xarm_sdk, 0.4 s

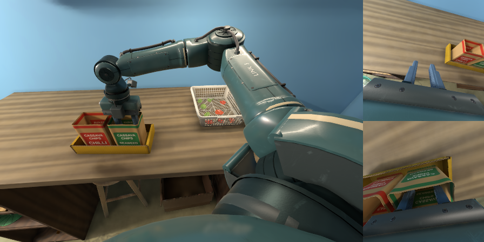R 491 -152 76, 1 1 -100, -66 -75 -1, 46. L 582 208 177, 56 -46 -69, -63 -77 0, 30. Base. Head -41 40. Camera 93 -56 411, 57 -51 -64, -66 -75 0
right.set_servo_cartesian([491.0, -151.9, 75.9, -179.4, 0.0, -41.1])
right.set_gripper_position(357)
left.set_servo_cartesian([582.3, 207.6, 176.8, 179.7, -46.4, -39.2])
left.set_gripper_position(229)
base.move(0.0, 0.0, 0.0)
head.move(-41.5, 40.1)

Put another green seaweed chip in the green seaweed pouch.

right.set_servo_cartesian([484.8, -173.3, 147.3, -179.3, 0.0, -42.8])
left.set_servo_cartesian([582.2, 207.6, 176.9, 179.7, -46.4, -39.1])
base.move(-0.1, 0.0, 0.0)
head.move(-41.4, 40.1)
